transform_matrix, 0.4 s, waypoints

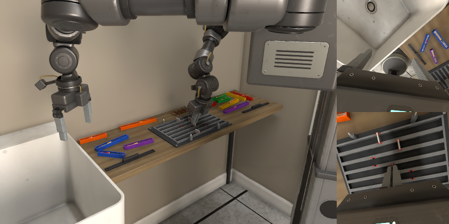R 377 -354 33, 30 -20 -93, -55 -83 0, 3. L 608 177 225, 0 0 -100, 0 -100 0, 110. Base. Camera 100 782 597, 31 -86 -41, -94 -33 -2
right matrix: 0.776 -0.555 0.300 0.377 -0.518 -0.832 -0.199 -0.354 0.360 -0.001 -0.933 0.033; gripper: 0.003
left matrix: 1.000 0.000 0.000 0.608 0.000 -1.000 0.000 0.177 0.000 0.000 -1.000 0.225; gripper: 0.110
base: 0.000 0.000 0.000

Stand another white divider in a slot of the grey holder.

right matrix: 0.779 -0.555 0.290 0.378 -0.520 -0.832 -0.194 -0.353 0.349 0.000 -0.937 0.025; gripper: 0.000
left matrix: 1.000 0.000 0.000 0.609 0.000 -1.000 0.000 0.177 0.000 0.000 -1.000 0.225
base: 0.000 0.000 0.001
